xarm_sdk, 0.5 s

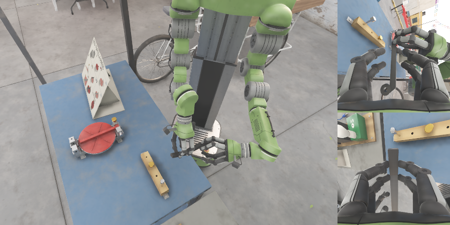R 608 -50 997, 45 14 -88, -64 -64 -42, 13, tips 18 -15 146, 18 15 146, -18 15 146, -18 -15 146. L 579 39 1005, 16 -95 -27, -30 -31 90, 36, tips 18 26 147, 18 -26 147, -18 -26 147, -18 26 147. Base. Camera 1004 -30 1768, -60 -14 -79, -27 96 4
right.set_servo_cartesian([608.2, -50.3, 997.0, -154.3, -11.6, -50.5])
right.set_gripper_position(89)
right.move_thumb(18.4, -14.5, 145.5)
right.move_index(18.4, 14.7, 145.9)
right.move_middle(-18.4, 14.7, 146.0)
right.move_ring(-18.4, -14.7, 146.0)
left.set_servo_cartesian([578.9, 38.9, 1005.4, 106.9, -19.5, 3.6])
left.set_gripper_position(244)
left.move_thumb(18.0, 26.2, 147.0)
left.move_index(18.4, -26.1, 146.8)
left.move_middle(-18.4, -26.2, 146.8)
left.move_ring(-18.4, 26.2, 147.0)
base.move(0.0, 0.0, 0.0)

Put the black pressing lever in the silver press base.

right.set_servo_cartesian([597.0, -111.3, 988.6, -155.6, -6.2, -62.1])
right.set_gripper_position(0)
right.move_thumb(18.4, 10.3, 132.6)
right.move_index(18.4, -22.3, 122.9)
right.move_middle(-18.4, -22.4, 123.0)
right.move_ring(-18.4, 22.0, 123.2)
left.set_servo_cartesian([575.5, 58.8, 1010.8, 106.9, -19.5, 3.5])
left.set_gripper_position(243)
left.move_thumb(18.1, 26.1, 147.1)
left.move_index(18.4, -25.8, 147.1)
left.move_middle(-18.4, -26.9, 146.9)
left.move_ring(-18.4, 27.0, 147.1)
base.move(0.0, 0.2, 0.0)
